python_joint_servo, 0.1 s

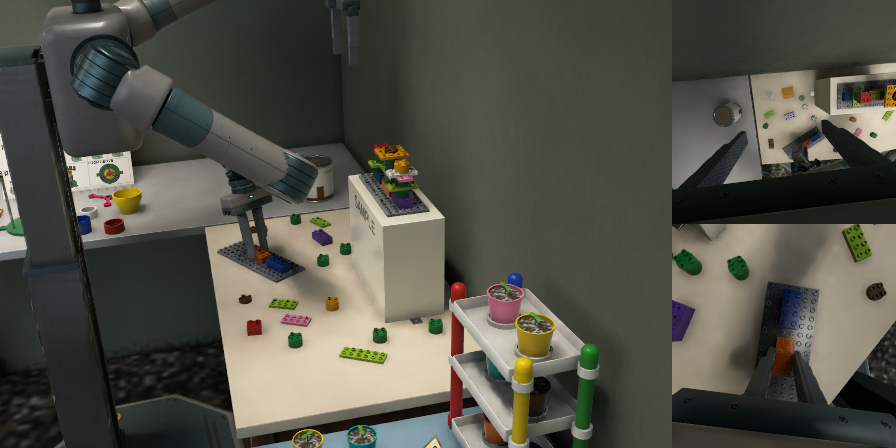R joints 55 9 -104 109 49 -98 -11, 378 4 29, 10 -19 -98, -89 -46 0, 30. L joints 108 20 -92 79 -74 98 -120, 663 81 503, 0 0 -100, 0 -100 0, 128. Torso joints 864. Base. Camera 109 -1808 911, 24 88 -41, 96 -28 -5
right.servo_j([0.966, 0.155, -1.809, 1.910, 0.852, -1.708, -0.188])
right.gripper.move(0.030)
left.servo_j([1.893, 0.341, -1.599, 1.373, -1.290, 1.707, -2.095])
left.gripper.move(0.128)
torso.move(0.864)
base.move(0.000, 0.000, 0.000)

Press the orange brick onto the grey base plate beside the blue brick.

right.servo_j([0.966, 0.155, -1.809, 1.911, 0.853, -1.709, -0.188])
right.gripper.move(0.000)
